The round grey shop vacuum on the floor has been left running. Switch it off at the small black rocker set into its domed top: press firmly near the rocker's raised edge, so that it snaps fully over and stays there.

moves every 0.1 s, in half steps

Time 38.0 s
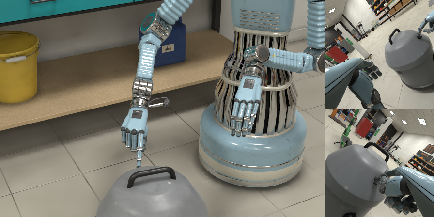C529 R478760627498598483485483403000t534619585i532667627m506562569r491558563l479557557e493690738 L564737641500600500531500595108t516477626i525345627m506345627r489344622l472344603e644709707

R503518495 L501502498
R505516496 L501500498
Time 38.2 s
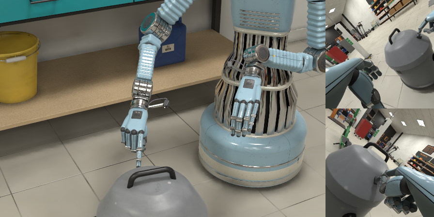C529 R478761627498598482486482403000t534619585i532667627m506562569r491558563l479557557e493690738 L564737641500600500531500595108t516477626i525345627m506345627r489344622l472344603e644709708

R505516496
R505512496 L501500498
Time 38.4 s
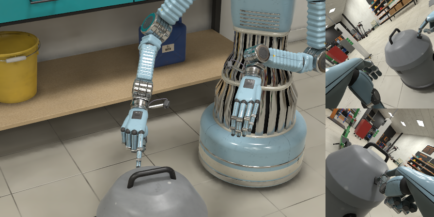C529 R478761627498598481485481403000t534619585i531667627m506562569r491558563l479557557e493690738 L564737641500600500531500595108t516477626i525345627m506345627r489344622l472344603e644709708

R504498505i502499500
R503480515
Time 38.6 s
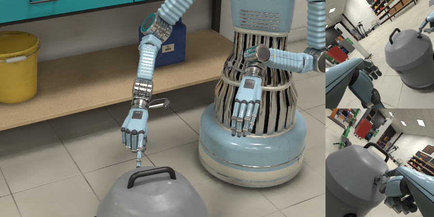C529 R478760627498598483485482403000t534619585i530667627m506562569r491558563l479557557e493691738 L564737641500600500531500595108t516477626i525345627m506345627r489344622l472344603e644709708

R504454530
R504434549
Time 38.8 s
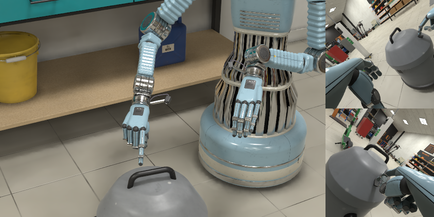C529 R479758628498599484486484402000t534619585i532666627m506562569r491558563l479557557e492690742 L565737641500600500530500595108t516477626i525345627m506345627r489344622l472344603e644709708

R512432567i500501500 L496500502
R518434573 L499500502
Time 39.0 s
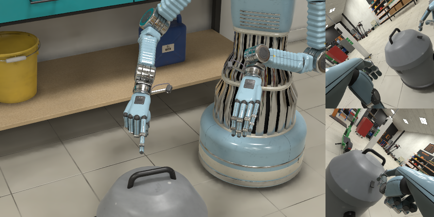C529 R480748636498599486485485402000t534619585i533667627m506562569r491558563l479557557e491689752 L564737641500600500531500595108t516477626i525345627m506345627r489344622l472344603e644709708

R526444568i499500500
R527456557
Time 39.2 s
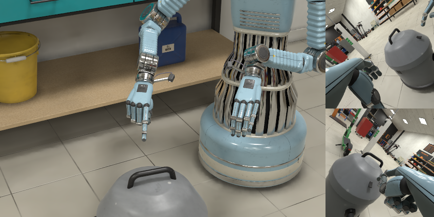C529 R483742644497599486485485402000t534619585i532667627m506562569r491558563l479557557e492687761 L564737641500600500531500595108t516477626i525345627m506345627r489344622l472344603e644709708

R524470542
R520480530 L500500500
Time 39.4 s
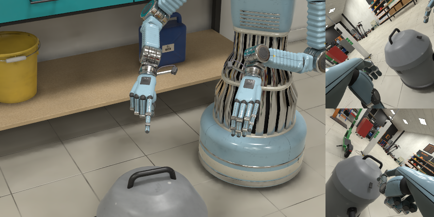C529 R485738649498599486485486402000t534619585i532667627m506562569r491558563l479557557e492686766 L564737641500600500531500595108t516477626i525345627m506345627r489344622l472344603e644709708

R513490514 L500500500
hold
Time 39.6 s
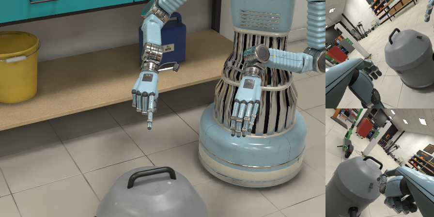C529 R487737651498599486485485402000t534619585i532667627m506562569r491558563l479557557e493686768 L564737641500600500531500595108t516477626i525345627m506345627r489344622l472344603e644709708

hold
R499500502
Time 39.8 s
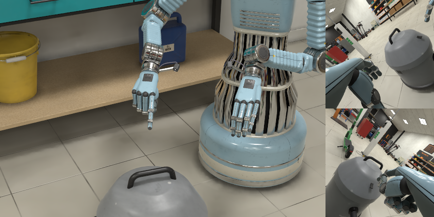C529 R487737651498599486486486402000t534619585i532667627m506562569r491558563l479557557e493686768 L564737641500600500531500595108t516477626i525345627m506345627r489344622l472344603e644709708

hold
hold
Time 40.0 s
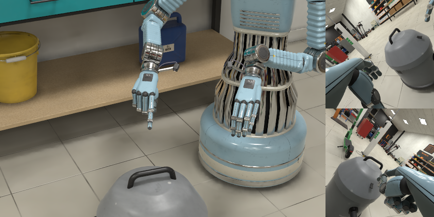C529 R487737651498599486486486402000t534619585i532667627m506562569r491558563l479557557e493686768 L564737641500600500531500595108t516477626i525345627m506345627r489344622l472344603e644709708

hold
hold
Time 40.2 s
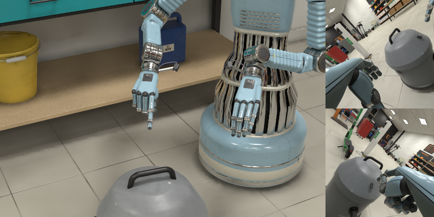C529 R487737651498599486486486402000t534619585i532667627m506562569r491558563l479557557e493686768 L564737641500600500531500595108t516477626i525345627m506345627r489344622l472344603e644709708

hold
hold
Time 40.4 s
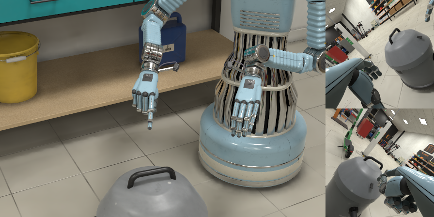C529 R487737651498599486486486402000t534619585i532667627m506562569r491558563l479557557e493686768 L564737641500600500531500595108t516477626i525345627m506345627r489344622l472344603e644709708

hold
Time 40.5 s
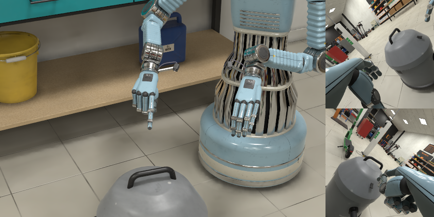C529 R487737651498599486486486402000t534619585i532667627m506562569r491558563l479557557e493686768 L564737641500600500531500595108t516477626i525345627m506345627r489344622l472344603e644709708

L500500500
done
